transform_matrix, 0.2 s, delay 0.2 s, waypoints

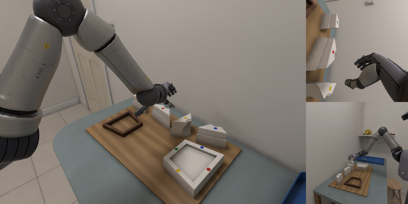R 553 -311 172, 57 -32 -76, 77 53 35, 48, tips 13 9 105, 18 69 106, 3 70 105, -10 70 102. Base. Camera -15 -583 531, 73 46 -50, 51 -86 -5
matrix: -0.286 0.773 0.566 0.553 0.787 0.526 -0.322 -0.311 -0.547 0.354 -0.759 0.172; gripper: 0.048; thumb: 0.013 0.009 0.105; index: 0.018 0.069 0.106; middle: 0.003 0.070 0.105; ring: -0.010 0.070 0.102
base: 0.000 0.000 0.000

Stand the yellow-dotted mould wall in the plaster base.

matrix: -0.731 0.540 0.418 0.566 0.366 0.826 -0.428 -0.355 -0.576 -0.160 -0.801 0.140; middle: 0.003 0.071 0.105
